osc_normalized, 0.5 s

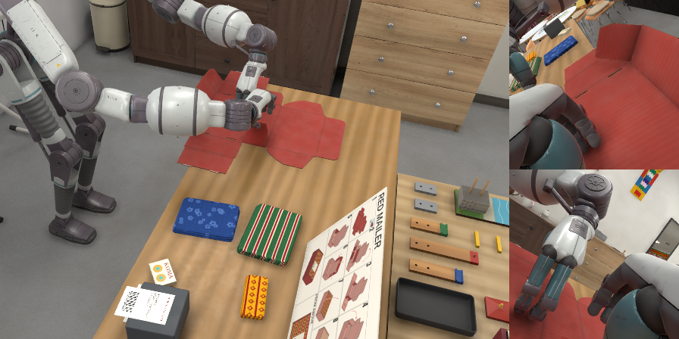R 827 -57 71, 12 47 -88, 22 85 48, 43, tips 21 26 153, 30 89 155, 6 90 154. L 745 39 22, 1 -1 -100, -3 100 -1, 35, tips 22 -33 152, 30 -88 154, 6 -89 154. Base. Camera 1075 -1407 1050, -14 73 -66, 97 25 8

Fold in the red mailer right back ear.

[-0.012, 0.128, -0.147, -0.017, 0.005, 0.077, 0.29, 0.000, 0.000, 0.000, 0.000, 0.000, 0.000, 0.000, 0.000, 0.000, 0.000, 0.000, 0.000, 0.000, 0.000, 0.000, 0.30, 0.000, 0.000, 0.000, 0.000, 0.000, 0.000, 0.000, 0.000, 0.000, 0.000, 0.000, 0.000]
